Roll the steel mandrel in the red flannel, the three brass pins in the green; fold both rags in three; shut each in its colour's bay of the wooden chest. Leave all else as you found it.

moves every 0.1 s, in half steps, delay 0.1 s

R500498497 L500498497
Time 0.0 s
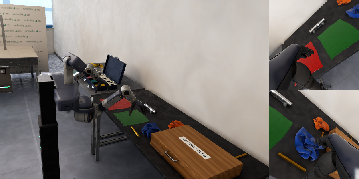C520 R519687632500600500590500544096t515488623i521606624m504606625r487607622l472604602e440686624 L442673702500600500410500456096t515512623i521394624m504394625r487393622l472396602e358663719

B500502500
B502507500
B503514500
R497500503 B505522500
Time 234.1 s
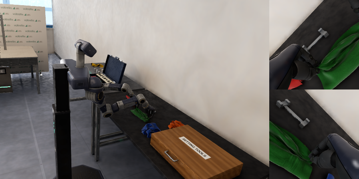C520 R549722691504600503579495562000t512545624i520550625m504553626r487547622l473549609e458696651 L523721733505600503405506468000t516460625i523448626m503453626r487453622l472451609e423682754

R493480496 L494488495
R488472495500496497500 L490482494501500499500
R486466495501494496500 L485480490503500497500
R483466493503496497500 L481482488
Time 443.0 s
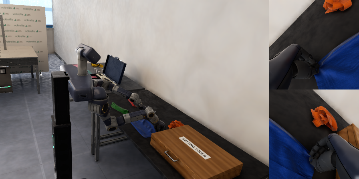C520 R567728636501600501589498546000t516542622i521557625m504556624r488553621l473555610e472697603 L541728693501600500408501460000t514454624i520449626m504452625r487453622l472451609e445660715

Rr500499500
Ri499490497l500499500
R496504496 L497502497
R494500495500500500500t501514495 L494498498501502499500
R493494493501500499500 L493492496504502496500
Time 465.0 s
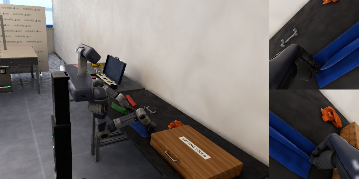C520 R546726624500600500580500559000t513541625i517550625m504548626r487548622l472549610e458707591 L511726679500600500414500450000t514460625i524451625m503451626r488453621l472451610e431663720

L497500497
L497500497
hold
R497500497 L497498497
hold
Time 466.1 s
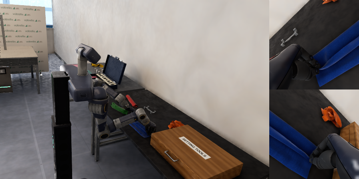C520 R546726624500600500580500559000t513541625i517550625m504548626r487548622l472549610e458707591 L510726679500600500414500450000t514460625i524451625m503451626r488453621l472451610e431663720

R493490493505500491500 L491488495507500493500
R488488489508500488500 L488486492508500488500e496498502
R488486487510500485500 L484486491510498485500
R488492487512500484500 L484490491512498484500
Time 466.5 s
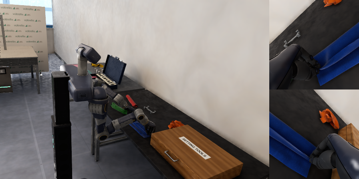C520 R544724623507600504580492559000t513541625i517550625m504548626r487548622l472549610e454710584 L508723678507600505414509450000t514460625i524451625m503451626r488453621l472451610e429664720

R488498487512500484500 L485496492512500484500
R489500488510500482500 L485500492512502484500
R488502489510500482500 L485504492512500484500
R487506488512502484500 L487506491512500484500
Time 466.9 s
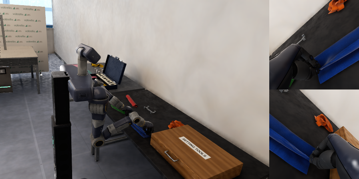C520 R542723621520597513578477558000t513541625i517550625m504548626r487548622l472549610e450715567 L506723677520597513416524451000t514460625i524451625m503451626r488453621l472451610e427668720

R487508488512502484500 L487508491512500484500
R490508491509500487500 L488510492509500487500e500512494
R493508493506500490500 L491510495505500491500
hold
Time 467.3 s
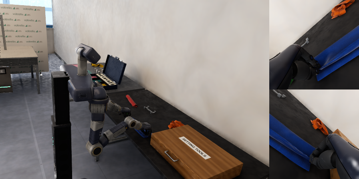C520 R540724620530593520575464555000t513541625i517550625m504548626r487548622l472549610e450714547 L504724675530593520419536453000t514460625i524451625m503451626r488453621l472451610e427671718

L497502500501500499500
hold
hold
R498500496504500496500 L500498500504500496500
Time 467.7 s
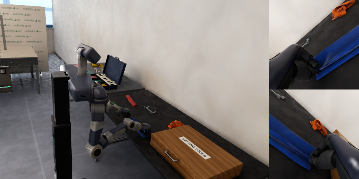C520 R540725620531593520575463555000t513541625i517550625m504548626r487548622l472549610e450714546 L504725675531593521420538454000t514460625i524451625m503451626r488453621l472451610e427671718

R498500496508500488500 L500500500506500490500
R497500495510500482500 L499500501510500485500
R497500495513500479500 L500500503513500479500
R497500495516500476500 L500500503516500476500
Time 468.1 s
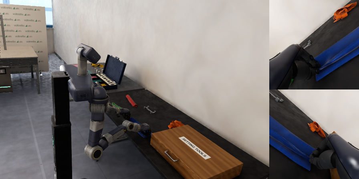C520 R540725619540588526571452552000t513541625i517550625m504548626r487548622l472549610e450712535 L504725676539588526424547456000t514460625i524451625m503451626r488453621l472451610e427673717

R495502493516500476500 L500502503516500476500e511514491
R495502493516500476500 L500502503516500476500
R497502495514500478500 L500500503514500478500
R496502496512500481500 L500500503510500482500
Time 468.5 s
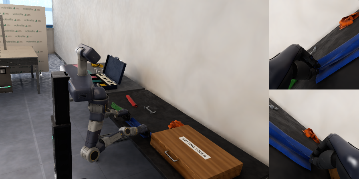C520 R540725619554576536561435546000t514541625i517550625m504547626r487548622l472549610e443710532 L505725677554576536434565463000t514460625i524451625m503451626r488453621l472451610e428677715

R496502499509500487500 L499500501509500487500
L499500501
hold
hold
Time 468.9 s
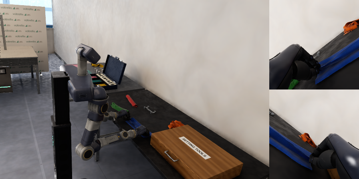C520 R540725619560570540555428542000t514541625i517550625m504547626r487548622l472549610e437710535 L506725677560570539439572466000t514460625i524451625m503451626r488453621l472451610e429678714

hold
R500498497
Rt503523491i502487495m500495497
R500498497t503516494i503492497m500500498r500503500l500504500 Lt503484494i497507497m501502498r499496501l500496500
R500496497t502502498i503502500m500509500r500511501l499509500 L497496500t502497497i497497499m501493499r499490501l499491500
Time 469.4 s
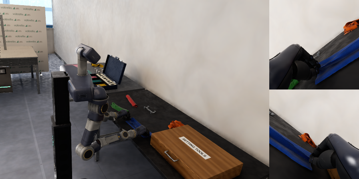C520 R540725619560570540555428542000t514541625i517550625m504547626r487548622l472549610e437710535 L506725677560570539439572466000t514460625i524451625m503451626r488453621l472451610e429678714

Rt501492499i503510500m501513500r500513500l500514500 Lt501507499i497488500m501486501r500486500l500486500
R499496499t499491499i501513500m501512500l500510500 L499496499t501509500i498488500m501488500r500488500l500490500
R499496499t500491499i501509498m500508500r500506499l500507500 Lt501511501i498489500m500492500
Rt500496500i501507499m500503500l501503500 L499496499t500505501i500496500m500498499l501496500
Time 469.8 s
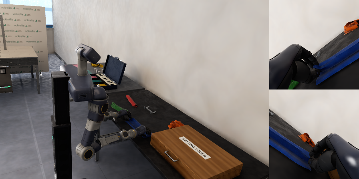C520 R540724619560570540555428542013t515532624i521560625m504561625r487561622l472562610e438710535 L506724677560570540439572466015t515467624i521438625m504438626r487438622l472438610e429678714

Ri500502500 Lt500501500
Lm500501500
Li500501500
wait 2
R499498499
hold
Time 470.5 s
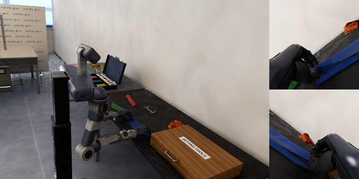C520 R540724619560570540555428542016t515531624i521562625m504562625r487562621l473564610e438710535 L506724677560570539439572466016t515469624i521438625m504438626r487437622l473435610e429678714

R499498499497500503500 L500498497496500504500
R499498499494500510500 L500498497494500510500
R499496501488500516500e559494464 L503498497490500518500
R499496501484500521500 L503498497486500522500
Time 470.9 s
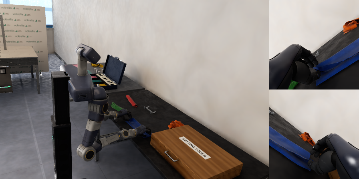C520 R540724619556574537559433545016t515531624i521562625m504562625r487562621l473564610e445710530 L506724677556574537435567464016t515469624i521438625m504438626r487437622l473435610e428676715

R500496503484500524500 L501496496484500524500
R497496503484500524500 L501496496484500524500e499482510
R496496504484498524500 L503498497484500524500
R499496504484500524500 L501498499484500524500
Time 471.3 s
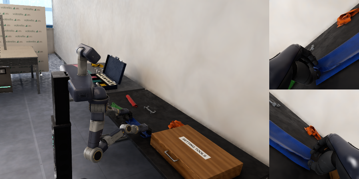C520 R540724619544585528569448551016t515531624i521562625m504562625r487562621l473564610e452710530 L506724676543586529426551457015t515468624i521438625m504438626r487437622l473435610e427674717

R499496504484500524500 L501496499484500524500
R499496504484500524500 L501496499484500524500e506480508
R497500503483500522500 L501498499483500522500
R495502503483500522500 L501498499484500521500
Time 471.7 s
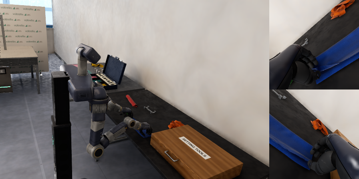C520 R539724620525595517577470557016t515531624i521562625m504562625r487562621l473564610e448715561 L506724675524596516417529452015t515468624i521438625m504438626r487437622l473435610e428669719

R497500503484500524500 L500498500486500522500
R500498503484500524500 L501498499484500524500
R500498500483500522500 L501498496484500524500
R497498500483500522500 L498498493484500524500e513480503
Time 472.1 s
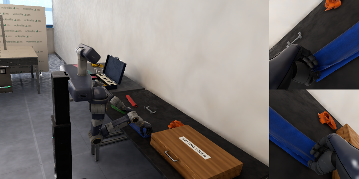C520 R538724621507600505580492559016t515531624i521562625m504562625r487562621l473564610e449709587 L506724675507600504414508449015t515468624i521438625m504438626r487437622l473435610e429666720

R492500500484500524500 L492500491484500524500
R489500498486500522500 L488500489486500522500
R487500497488500516500 L485502487490500518500
R485502492494500510500 L484502485494500510500
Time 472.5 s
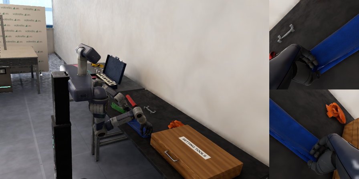C520 R536725620490599493580512559016t515531624i521562625m504562625r487562621l473564610e454704596 L504725673490599493414488450015t515468624i521438625m504438626r487437622l473435610e431664720

R487502491 L485502490
R490502494499500501500 L488500492499500501500
R493500496499500501500 L491500495
L497500497
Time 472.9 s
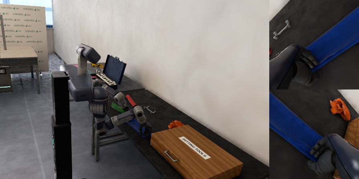C520 R533725619487599491579516559016t515531624i521562625m504562625r487562621l473564610e454705596 L501725671487599491415484450015t515468624i521438625m504438626r487437622l473435610e431664720

hold
hold
R499484499501500499500t500497500i500503500m500503500r501504500l500504500 L500482497t500503500i500497500m500497500r500497500l500497500
R499468499503500497500t500492500i500508500m500509500r501509500l500508500e502490518 L499466499503500497500t500508500i500492500m500491500r500492500l500492500e506478505
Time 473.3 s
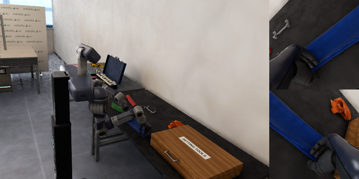C520 R533725619486599491579517559016t515531624i521562625m504562625r487562621l473564610e454704596 L501725671486599490415483450016t515469624i521438625m504438626r487437622l473435610e431664720

R501456499502502494500m500508500e506484524 L500452500505504494500i500492500
R506448500504504493500r500505500l500506500 L502444504505508494500
R516444503505504491500 L506444511505512494500
R527448508505506494500 L512446516504514493500
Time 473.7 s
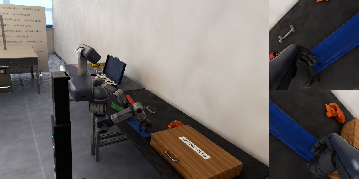C520 R534715620491599494581511558031t515524624i521570625m504570625r488571621l473572610e456701601 L502714672490599494412488453031t515476624i521430625m504430626r487430622l473428610e430657722

R542452510505506494500 L520450523504514493500
R550454513504506493500 L524454527504514493500
R560458516505506491500 L529460534504514493500e484474509
R568464517505504491500 L531464538504514493500e481476510
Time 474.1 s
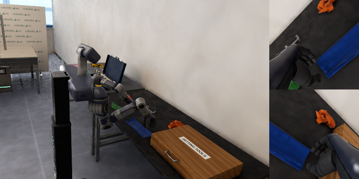C520 R545704623496600497584505554032t515524624i521570625m504570625r488571621l473573610e465694609 L507704678495600498407495463032t515476624i521430625m504429626r487429622l473427610e427652724

R559472515504504493500 L528472535504510493500e483488507
R546482511 L520482526502508494500e489494503
R524490506 L511492512e496496502
R506496500501500499500
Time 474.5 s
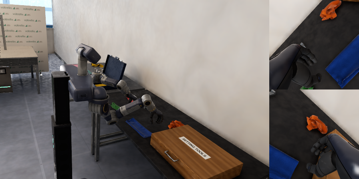C520 R557699626499600499585501552032t515524624i521570625m504570625r488571621l473573610e472688612 L512699685499600500405499470032t515476624i521430625m504429626r487429622l473427610e424649725

hold
L497498497
hold
B506500500
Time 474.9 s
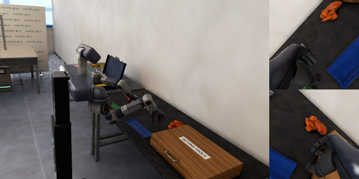C520 R557699626500600500585500552032t515524624i521570625m504570625r488571621l473573610e472688612 L512699685499600500405499470032t515476624i521430625m504429626r487429622l473427610e424649725

B516499500
B527499500
R508504500500500500500 L508504500 B536498500
B543498500
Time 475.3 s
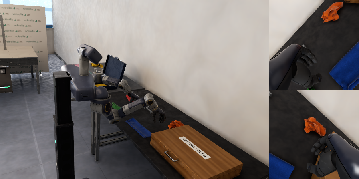C520 R564699630500600500585500552032t515524624i521570625m504570625r488571621l473573610e482689616 L520698689500600500405500470032t515476624i521430625m504429626r487429622l473427610e434649729

B547498500
B549498500
B548497500
B545497500
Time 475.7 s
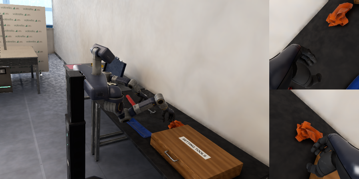C520 R584699638500600500585500552032t515524624i521570625m504570625r488571621l473573610e501689624 L540699697499600500405499470032t515476624i521430625m504429626r487429622l473427610e454649737

B539498500
B531499500
B521499500
B510499500
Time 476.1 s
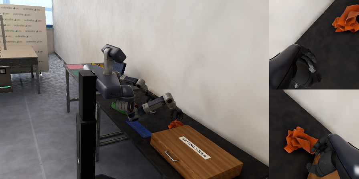C520 R600699644500600500585500552032t515524624i521570625m504570625r488571621l473573610e514689630 L555699703499600500405499470032t515476624i521430625m504429626r487429622l473427610e467649743

hold
hold
hold
hold
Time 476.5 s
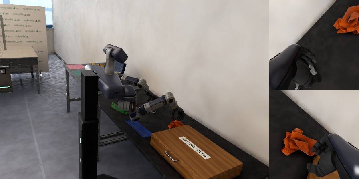C520 R599698644500600500585500552032t515524624i521570625m504570625r488571621l473573610e515689630 L555698703500600500405500470032t515476624i521430625m504429626r487429622l473427610e467649743

hold
hold
hold
hold
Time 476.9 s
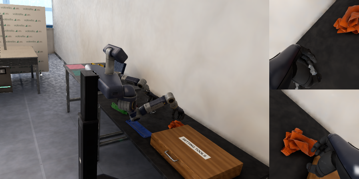C520 R600699644500600500585500552032t515524624i521570625m504570625r488571621l473573610e515689630 L556699703499600500405499470032t515476624i521430625m504429626r487429622l473427610e467649743

hold
R513500501500494500500
R526500504500486500500
R539498508500480500500
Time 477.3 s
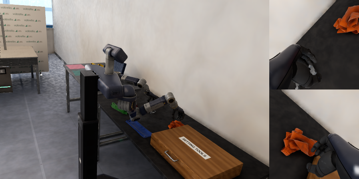C520 R602699645500600500584500555032t515524624i521570625m504570625r488571621l473573610e518687630 L555699703499600500405499470032t515476624i521430625m504429626r487429622l473427610e467649743

R549498511500474500500
R552498511501470499500
R550500510503470500500
R546500509500472500500
